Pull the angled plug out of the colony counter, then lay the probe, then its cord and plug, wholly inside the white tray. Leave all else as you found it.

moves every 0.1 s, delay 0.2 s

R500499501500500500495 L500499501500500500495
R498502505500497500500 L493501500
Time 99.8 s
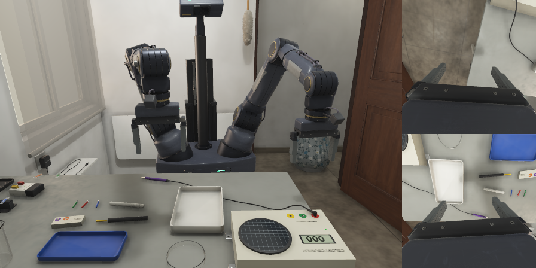C518 R470566415500600500400500492110e446507490 L582584432500600500400500492110e577505508

R496508512500492500485 L483503497500501500485
R493514521500486500500 L470506494500502500500
R491519529500481500488 L460509491500502500483
R489522534500478500500 L452511490500502500500
R488524537500476500489 L450511489500503500490
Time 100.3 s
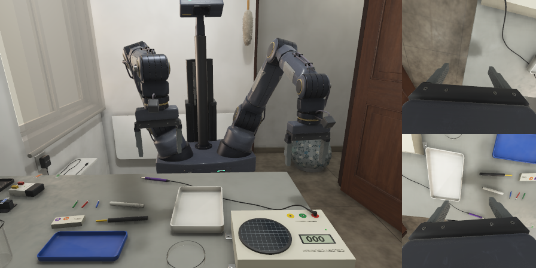C518 R468571422500600500403500475085e441504496 L571587429500600500400500494085e574506504

R488524537500475500500 L451510489499503500500
R489525537500475500490 L451511489499503500490
R488525537500475500500 L450511489
R489525537500476500490 L451511489500503500490
R489525537500476500500 L451512489500503501500
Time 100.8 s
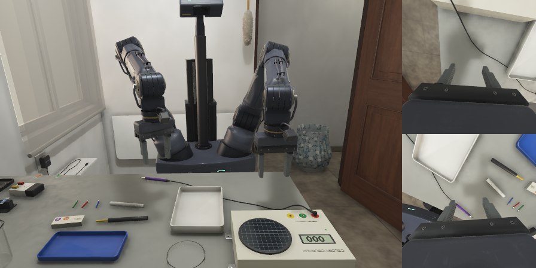C518 R461585441500600500424500435064e431500509 L546593422501600500400501499065e563510495

R489524536500476500490 L452511490500503501490
R489524536501476500500 L452511490
R489523535501477500496 L453511490499503500496
R491520529500480500500 L459510491
R494514522500485500500 L469507493499502500500
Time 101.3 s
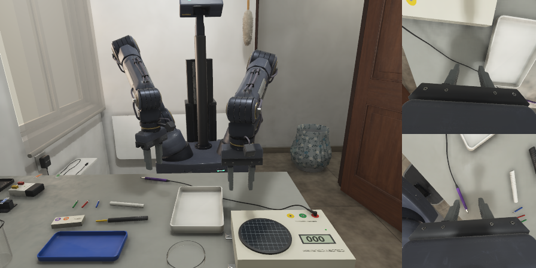C518 R455598459500600500458500409040e426498520 L520599416500600500400500504041e550517485

R497508514500491500500 L481503496
R499503507
R500500502 L499499500
hold
hold
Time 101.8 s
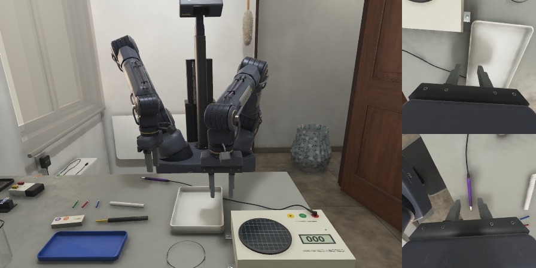C518 R453602465500600500472500404040e424498523 L511601413500600500400500506041e544521482

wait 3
R501499501 L501498502
hold
hold
L501500501
hold
R501500501500500500495 L501501501500500500494
R501506501 L501506501
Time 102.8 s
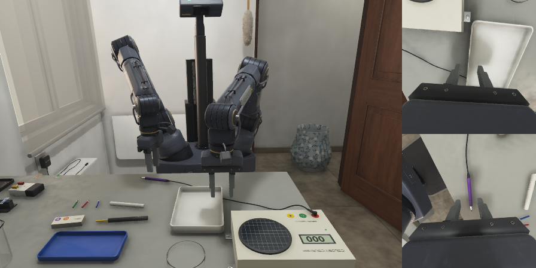C518 R453602465500600500472500404040e424498523 L511601414500600500400500506041e544520482

R501514500500500500489 L501512501500500500488
R501519499 L501517500
R501519499500500500495 L501519500500500500490
R501518499 L501517501
R501514500 L501513501
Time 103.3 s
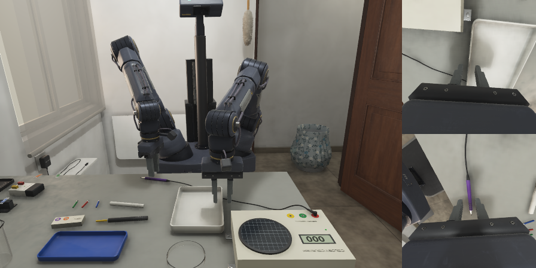C518 R453609465500600500472500404024e426499517 L512608413500600500400500506024e544522480

R501508501 L501507501
hold
hold
R500499500500500500476 L500499501500500500476
hold
hold
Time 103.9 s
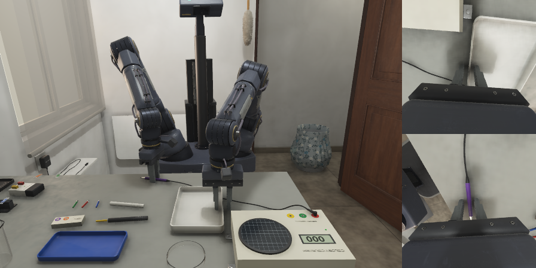C518 R453613465500600500472500404024e426500514 L512611414500600500400500506024e544523479

hold
hold
hold
hold
hold
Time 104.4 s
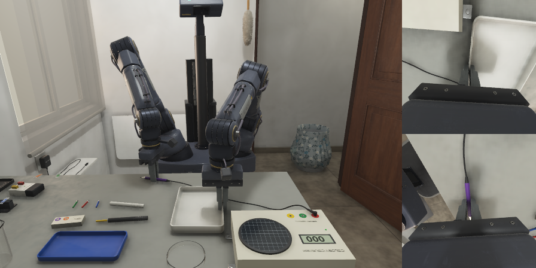C518 R453613465500600501472501404009e426500513 L512611414500600500400500506002e543523479

L501491501
R501497501 L499483500
R501489502 L491479495
R503480505499501500500 L482483490500500501500
R511481516500504500500 L478489488
R519487527500506500500 L480496490
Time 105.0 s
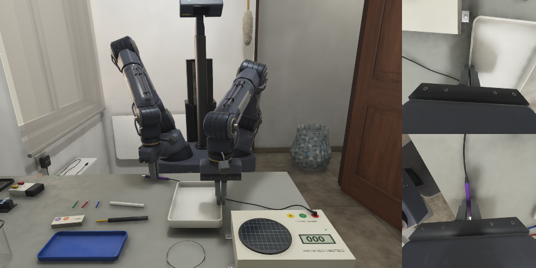C518 R454609465500600500471500404009e426499517 L508605411500600500400500506002e541524479

R523486531500507501500 L488499495
R522478527500507500500
R518465515500505500500
R512455503
R509449495 L501499500
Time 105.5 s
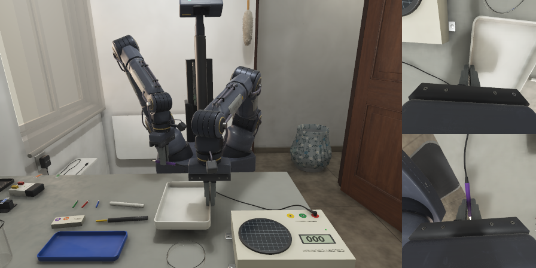C518 R463599477500600499461499408009e423498530 L503604408500600500400500506002e537528477

R508448493
R508449493501500500500
R508447493
R508448493
R507452494
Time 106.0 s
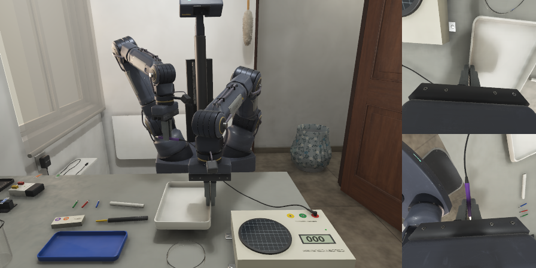C518 R467572474500600500460500408009e421498536 L503604408500600500400500506002e537528477

R506460495
R504472497
R503485498
hold
hold
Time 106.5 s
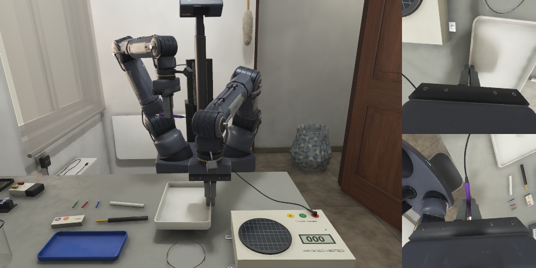C518 R470555472500600500460500408009e422498534 L503604408500600500400500506002e537528477

hold
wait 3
L504506503
L508512506
L517514510
L522510513
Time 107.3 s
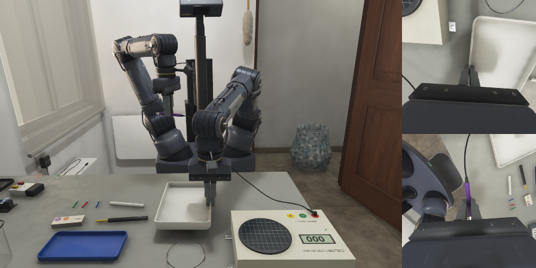C518 R470555472500600500461500408009e422498534 L504606409500600500400500506002e538527477

L520509512
L512508508500500500526
hold
L502501502
hold
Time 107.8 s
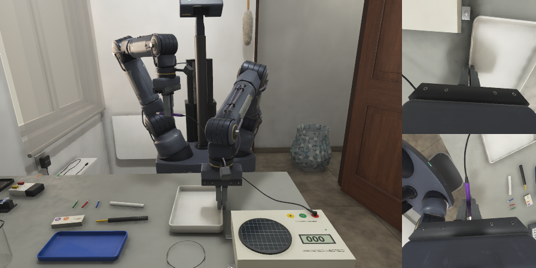C518 R470555472500600500460500408009e422498534 L512612413500600500400500506002e543524479

hold
hold
hold
hold
hold
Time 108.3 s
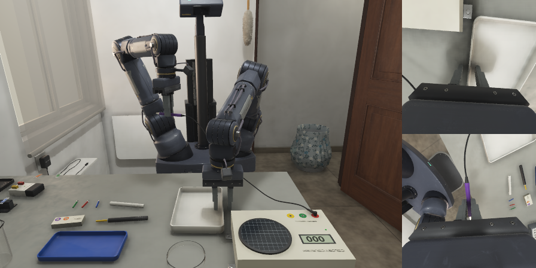C518 R470555472500600500461500408009e422498534 L512612414500600500400500506028e544523479

hold
L497489497
L494478493500501500500
L493466487499505500500
L498461484499512500500
L513468482499525499500
L529481483498537498500
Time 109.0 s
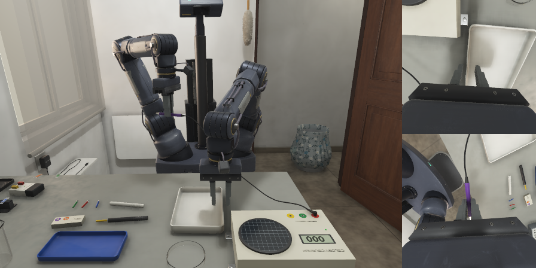C518 R470555472500600500461500408009e422498534 L510602409500600499401500511028e542524479

L539489484498543497500
L540490485498544497500
L539492485499544497500
L539493485499544496500
L541493485499545495500
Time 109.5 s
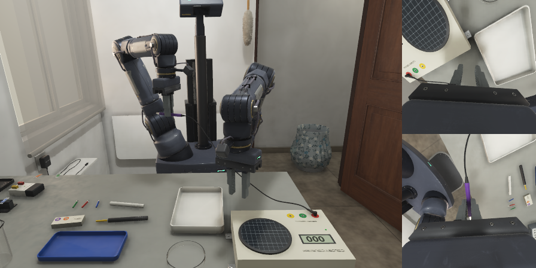C518 R470555472500600500461500408009e422498534 L526593401503600496429505570028e552526476

L539492485499544495500
L539492485499545495500
L538493486500545495503
L536495488501544495500
L535497489501544495509
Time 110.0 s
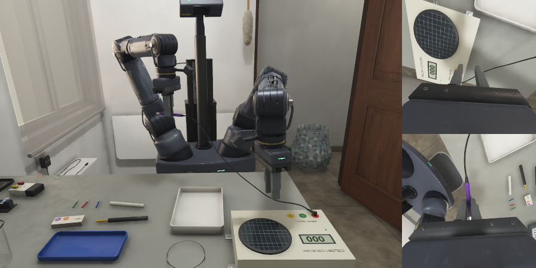C518 R470555472500600500461500408009e422498534 L546589393506599492502508600028e561530474

L532499492501544495500
L528500494502542495504
L522501496502534496500
L515501497501524498500
L508500499500513499500
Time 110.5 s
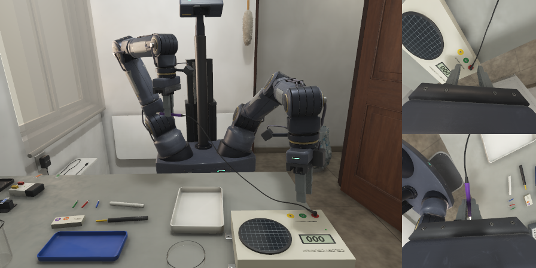C518 R470555472500600500461500408009e422498534 L563589389507599490571502571041e567536472

L503499500500505499500
L500499501
hold
hold
hold
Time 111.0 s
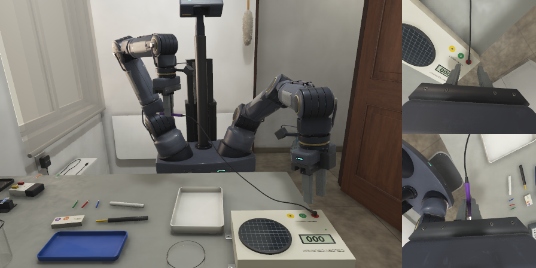C518 R470555472500600500461500408009e422498534 L566589388507599490582500558041e568536472

hold
hold
L499499502
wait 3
L501509500500499500491
L502519499500498500484
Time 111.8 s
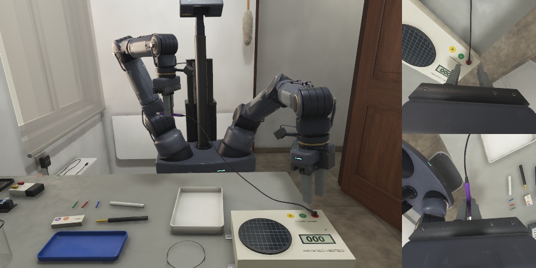C518 R470555472500600500461500408009e422498534 L565589388507599490582500558041e568536472

L502524498500498500500
L502521498500498500500
L501513500
hold
L500499501
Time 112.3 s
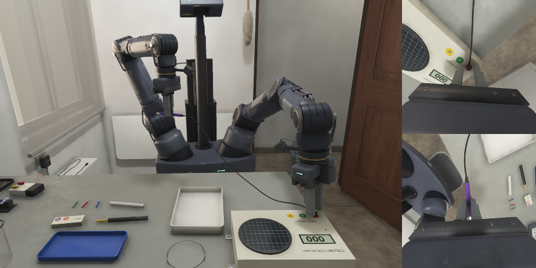C518 R470555472500600500461500408009e422498534 L566599387508599491580500560025e569539471

L500499501499499500476
hold
L500499501500500500500
L500499501
hold
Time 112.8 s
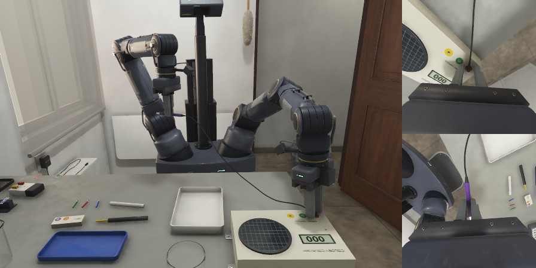C518 R470555472500600500461500408009e422498534 L566599387508599490579500561021e569538471

hold
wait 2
L500493501
L500487501
L500482501
L500483501
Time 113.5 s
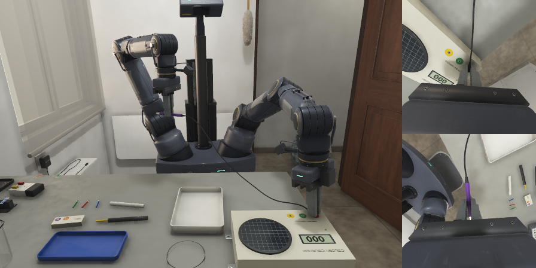C518 R470555472500600500461500408009e422498534 L566598387508599491580500561007e569539471

L500491501
hold
hold
hold
R500499501500501500500 L500472501497499500500
